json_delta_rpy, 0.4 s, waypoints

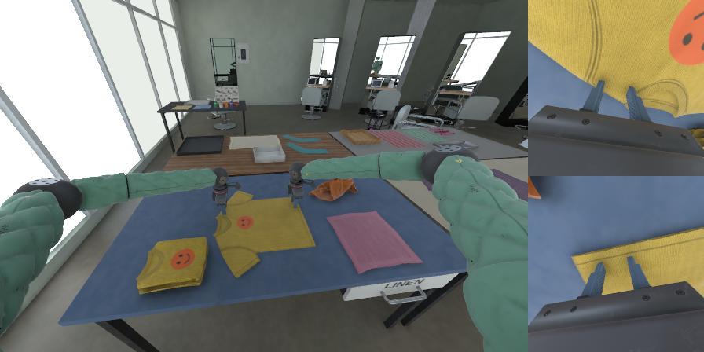R 853 -264 821, 0 0 -100, -100 0 0, 40. L 851 112 820, 0 0 -100, -100 0 0, 40. Base. Head -7 33. Camera 155 -12 1480, 83 -10 -55, -12 -99 0

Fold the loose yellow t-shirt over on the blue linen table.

{"right": {"position": {"x": -0.4, "y": -0.6, "z": -5.7}}, "left": {"position": {"x": 0.5, "y": 0.9, "z": -5.4}, "rotation": {"roll": 0.1, "pitch": 0.3, "yaw": 0.0}}, "base": {"forward": 0.1, "left": 0.0, "turn_left": 0.0}}
